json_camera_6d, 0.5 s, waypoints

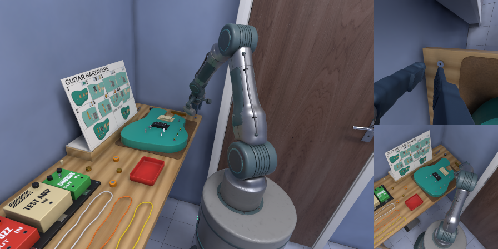R 55 -83 1270, -3 50 86, -56 71 -43, 22. Base. Camera 575, 9 -88 -47
{"arm": {"position": [0.055, -0.083, 1.270], "rotation": [0.829, 0.494, -0.262, -0.558, 0.709, -0.431], "gripper": 0.022}, "base": [0.000, 0.000, 0.000]}

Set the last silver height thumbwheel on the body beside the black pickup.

{"arm": {"position": [0.064, -0.089, 1.274], "rotation": [0.965, -0.262, 0.016, 0.256, 0.926, -0.277], "gripper": 0.022}, "base": [0.000, 0.000, 0.000]}
